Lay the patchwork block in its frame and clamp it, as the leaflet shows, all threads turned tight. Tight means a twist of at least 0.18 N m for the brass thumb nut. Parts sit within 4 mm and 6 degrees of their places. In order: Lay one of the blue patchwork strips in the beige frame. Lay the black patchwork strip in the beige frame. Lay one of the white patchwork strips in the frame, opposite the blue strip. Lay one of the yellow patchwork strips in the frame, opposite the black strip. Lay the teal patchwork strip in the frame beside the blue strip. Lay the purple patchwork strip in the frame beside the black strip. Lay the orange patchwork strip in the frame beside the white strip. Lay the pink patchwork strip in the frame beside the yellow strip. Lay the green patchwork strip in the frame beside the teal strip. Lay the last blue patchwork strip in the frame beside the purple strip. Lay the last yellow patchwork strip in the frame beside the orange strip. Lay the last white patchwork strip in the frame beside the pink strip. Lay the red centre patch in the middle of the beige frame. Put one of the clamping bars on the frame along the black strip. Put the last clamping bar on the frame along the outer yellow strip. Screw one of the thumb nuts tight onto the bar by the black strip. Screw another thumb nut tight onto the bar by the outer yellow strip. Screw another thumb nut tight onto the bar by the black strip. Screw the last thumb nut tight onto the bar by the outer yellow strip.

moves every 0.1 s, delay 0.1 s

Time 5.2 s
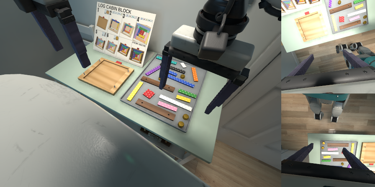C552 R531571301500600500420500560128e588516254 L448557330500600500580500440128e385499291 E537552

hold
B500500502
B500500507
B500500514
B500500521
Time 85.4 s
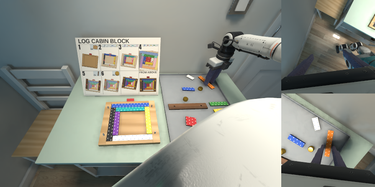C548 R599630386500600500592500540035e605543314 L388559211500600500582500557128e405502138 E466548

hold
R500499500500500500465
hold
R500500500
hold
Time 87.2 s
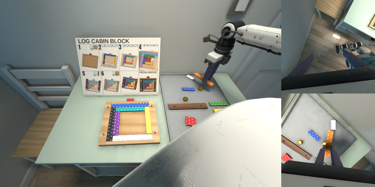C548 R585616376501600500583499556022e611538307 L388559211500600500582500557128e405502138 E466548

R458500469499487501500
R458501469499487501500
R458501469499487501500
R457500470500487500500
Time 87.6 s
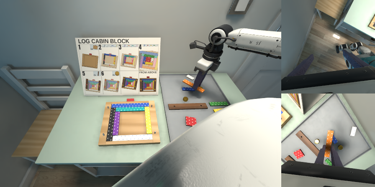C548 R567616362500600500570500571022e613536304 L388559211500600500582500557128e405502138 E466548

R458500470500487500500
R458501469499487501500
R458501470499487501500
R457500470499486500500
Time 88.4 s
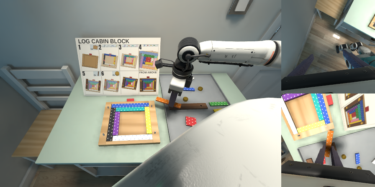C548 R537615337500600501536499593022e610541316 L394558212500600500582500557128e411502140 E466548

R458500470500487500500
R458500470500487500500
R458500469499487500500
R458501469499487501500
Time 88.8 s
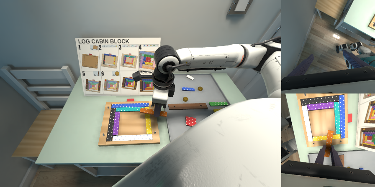C548 R518615323501600500517500599022e595547327 L394558212500600500582500557128e411502140 E466548

R459502470500487501500
R464505473500488500500
R470508479500490500500e462508509
R481511486
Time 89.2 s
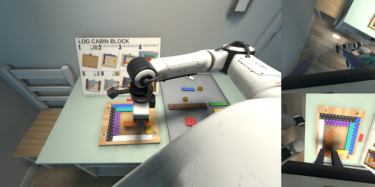C548 R499616311501600500498500600022e572553334 L391558213500600500582500557128e408501141 E466548

R491511493
R497508497
R499504500
hold
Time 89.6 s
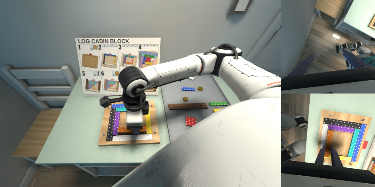C548 R492622306500600500495500600022e561556334 L388559211500600500582500557128e405502138 E466548

hold
R500500500
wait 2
R500503500500499500500
R500507499
R500510499
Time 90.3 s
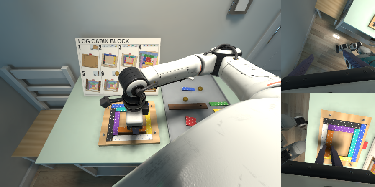C548 R492622307500600500495500600022e561557334 L388559211500600500582500557128e405502138 E466548

R500510500
R500508500
R500506500
R500504500
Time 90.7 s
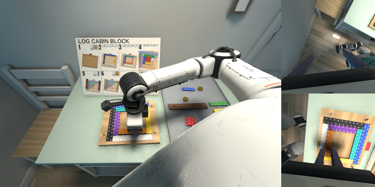C548 R492627306500600500495500600022e562559333 L388559211500600500582500557128e405502138 E466548

R499502499
R500501499
R500500499
R500500499
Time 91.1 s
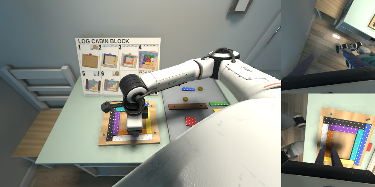C548 R491627306500600500495500600022e561559333 L388559211500600500582500557128e405502138 E466548

hold
hold
R500500499500500500510
R500500499500500500509
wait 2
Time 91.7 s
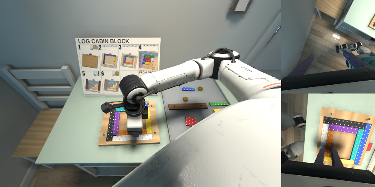C548 R491627306500600500495500600032e561559333 L388559211500600500582500557128e405502138 E466548

hold
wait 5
R500493501
R501485501
R507479504
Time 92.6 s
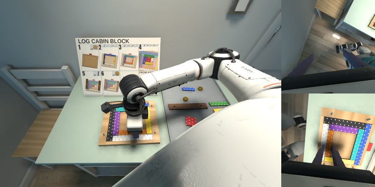C548 R491626306500600500495500600031e561559333 L388559211500600500582500557128e405502138 E466548

R516478507
R527482513
R536488518500499500500
R542494521
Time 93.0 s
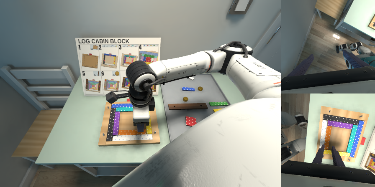C548 R498618309500600500495500600031e570553333 L388559211500600500582500557128e405502138 E466548

R546498521
R548500520
R548500517500499499500
R549500514
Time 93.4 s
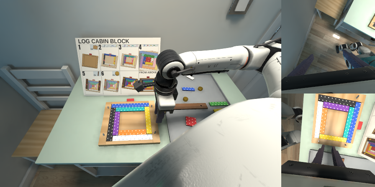C548 R518616318499600500494500600031e593547323 L388559211500600500582500557128e405502138 E466548

R550500512
R551500508
R552500504500499500500
R552500499e529478449
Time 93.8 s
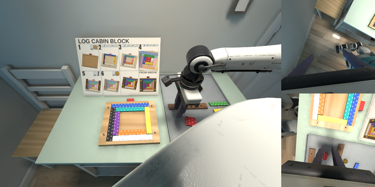C548 R539616324500600500493500600031e612537306 L388559211500600500582500557128e405502138 E466548

R551500494
R550500491500499499500
R550501488
R549503487
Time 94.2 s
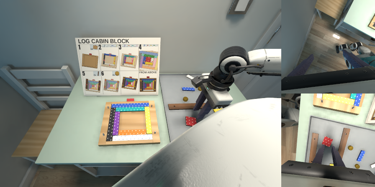C548 R562616322500600501492499600031e623527283 L388559211500600500582500557128e405502138 E466548

R546506489e504485457
R536512491e501492472
R525518494500499500500e500496486
R514519497e500500498
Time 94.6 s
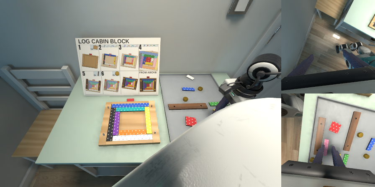C548 R584618319500600500492499600031e628519266 L391558213500600500582500557128e408501141 E466548

R504516499
R500510500
hold
hold
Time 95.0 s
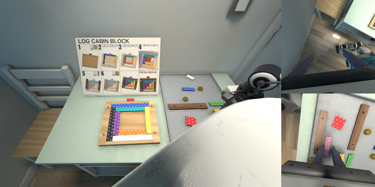C548 R584626316500600500490500600031e625520265 L388559211500600500582500557128e405502138 E466548

hold
hold
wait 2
R502504499
R504508498
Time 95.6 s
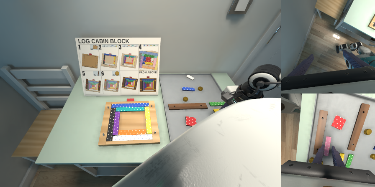C548 R584626316500600500491500600031e625520266 L388559211500600500582500557128e405502138 E466548

R503510498
R501510500
R500507500
hold
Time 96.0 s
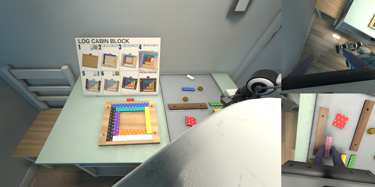C548 R584633316500600500491500600031e623523266 L385561212500600500582500557128e402505139 E466548

hold
R500500500500500500469
hold
hold
hold
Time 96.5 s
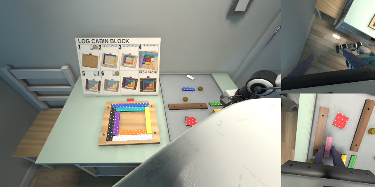C548 R585630316500600500491500600023e625521267 L388559211500600500582500557128e405502138 E466548

hold
hold
R500491500
R499482500500499500500
R494476501500495500500
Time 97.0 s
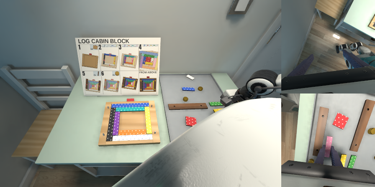C548 R585629316500600500491500600022e625520267 L388559211500600500582500557128e405502138 E466548

R487474504500489500500e500500497
R478478506499485500500e501505508
R470484508499483500500
R465491510500482500500
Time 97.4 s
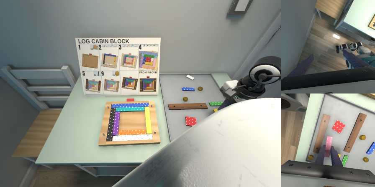C548 R584617318500600500477500597022e628519267 L391558213500600500582500557128e408501141 E466548

R463496510500481500500
R463498509500481500500
R463500509500481500500
R462500508501481501500
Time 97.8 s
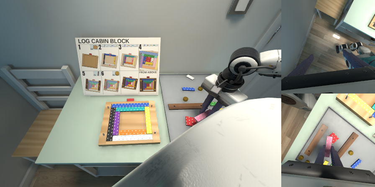C548 R564616321500600500450501587022e623525281 L388559211500600500582500557128e405502138 E466548

R462500507501482501500
R462500506500482500500
R461500506500481500500
R461500504500481500500
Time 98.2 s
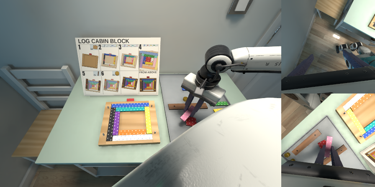C548 R546618324500600500428500570022e615535298 L385561212500600500582500557128e402505139 E466548

R462500502500482501500
R462500501500482501500
R461500500500481500500
R461500499500481500500e464513530
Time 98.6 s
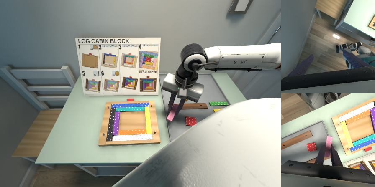C548 R531616325500600500411500546022e605542314 L388559211500600500582500557128e405502138 E466548

R461500498501482500500
R462501497501482501500
R462502497500481501500
R464504497500482500500
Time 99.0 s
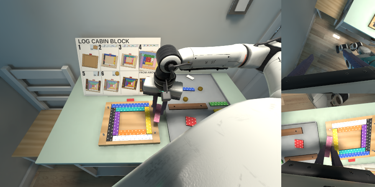C548 R520615326500600500402500519022e595547327 L394558212500600500582500557128e411502140 E466548

R466508497500484500500
R477512498500490500500
R488513499500496501500
R495508499500499501500
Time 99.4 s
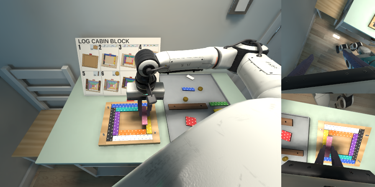C548 R506619324501600500400501496022e580552333 L394558212500600500582500557128e411502140 E466548

R498503500
hold
hold
hold
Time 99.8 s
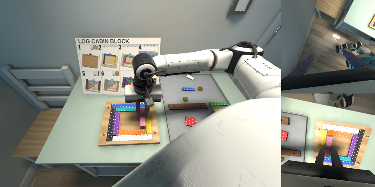C548 R505621324500600500400500495022e579553333 L394558212500600500582500557128e411502140 E466548

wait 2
R501504499
R501508499
R501510500
R501510500
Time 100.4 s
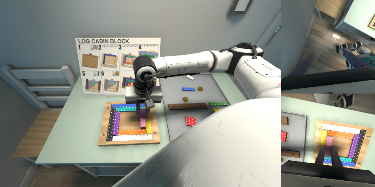C548 R505623324500600500400500495022e580554333 L394558212500600500582500557128e411502140 E466548

R500508500
R500506500
R500504500
R501502500
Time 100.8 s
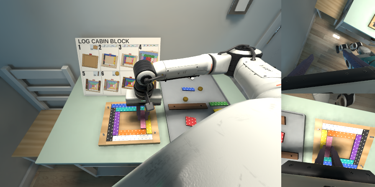C548 R505626324500600500400500495022e580555333 L394558212500600500582500557128e411502140 E466548

R501501500
R502500500
R501500500
hold
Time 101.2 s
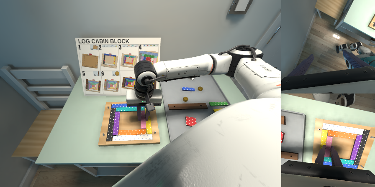C548 R505627324499600500400499495022e580555333 L394558212500600500582500557128e411502140 E466548

hold
R501500500500500499510
R501500500500500499509
hold
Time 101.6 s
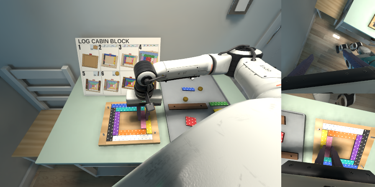C548 R505627324500600500400500495022e580555333 L394558212500600500582500557128e411502140 E466548

hold
hold
hold
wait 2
R500492500
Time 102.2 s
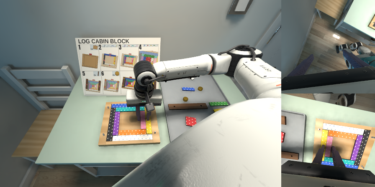C548 R506627324500600500400500495031e580555333 L394558212500600500582500557128e411502140 E466548

R501484500500501501500
R508479502500505501500
R516478504500509500500
R527482506500514499500
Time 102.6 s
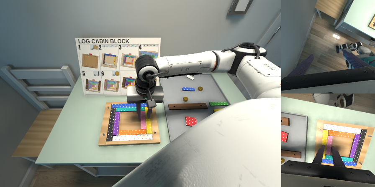C548 R507621325499600500400499498031e582553332 L394558212500600500582500557128e411502140 E466548

R535488509500517500500
R540494510500518500500
R542498510499518500500
R542500510499518500500
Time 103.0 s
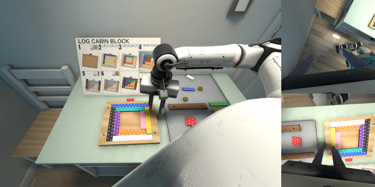C548 R521615328500600501402499522031e597547326 L394558212500600500582500557128e411502140 E466548

R541500510500518500500
R542500510500518499500
R542500510500518499500
R542500510500518500500
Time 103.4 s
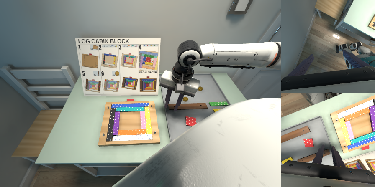C548 R539615333500600500412500548031e612540314 L394558212500600500582500557128e411502140 E466548

R542501510500518500500
R542500510500518499500
R541500510500518499500e516490473
R541500510500518500500e513490473
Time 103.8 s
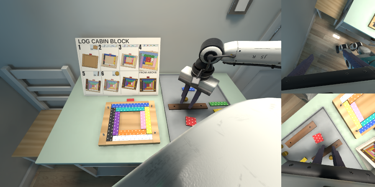C548 R555615337500600500429500570031e619532301 L391558213500600500582500557128e408501141 E466548

R541500510500518500500e512489474
R542500510500518499500
R541500511500518500500
R542501510500518500500
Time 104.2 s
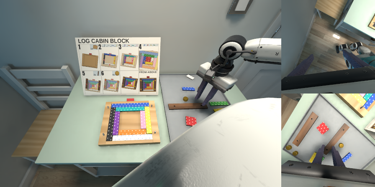C548 R570615340500600500450500587031e621528289 L388558211500600500582500557128e405502138 E466548

R542500510500518499500
R541502510500518499500
R540506510500517500500e503500491
R534513507500516500500
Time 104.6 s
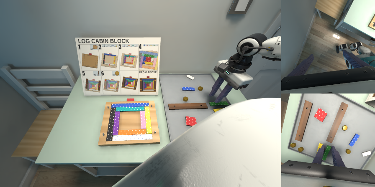C548 R586619345500600500477500597031e621528282 L385561212500600500582500557128e402505139 E466548

R525518506501514499500
R513519504501508499500
R504516501
R501510500
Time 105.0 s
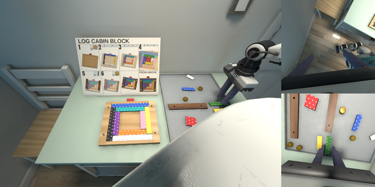C548 R599623348500600500495500600031e623526283 L388559211500600500582500557128e405502138 E466548

R500504500500500500500
hold
R500500500
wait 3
R500504500
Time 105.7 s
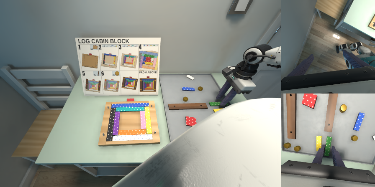C548 R599626348500600500496500600031e623527284 L388559211500600500582500557128e405502138 E466548

R500508500
R500510500
R500510501
hold
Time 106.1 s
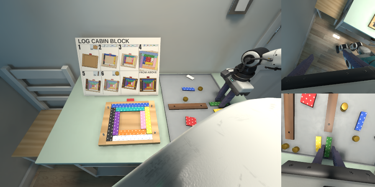C548 R599629348500600500496500600031e622527285 L388559211500600500582500557128e405502138 E466548

R500502500
hold
R500500499500500500469
hold
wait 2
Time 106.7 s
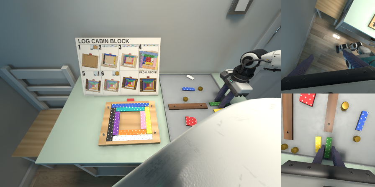C548 R599630348500600500496500600031e622527285 L388559211500600500582500557128e405502138 E466548

hold
hold
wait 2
R500492500
R499483500
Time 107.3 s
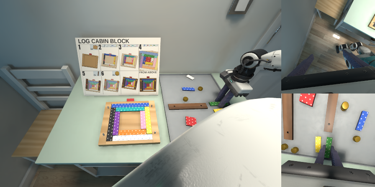C548 R599630348500600500496500600022e622527285 L388559211500600500582500557128e405502138 E466548

R494476500
R486474498
R474477496e501503498
R463483495
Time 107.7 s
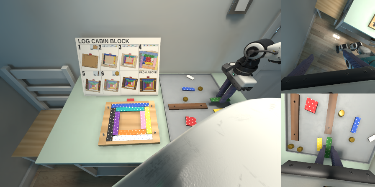C548 R595620347500600500496500600022e623525283 L388559211500600500582500557128e405502138 E466548

R454490494
R449496492
R447499492
R447501493
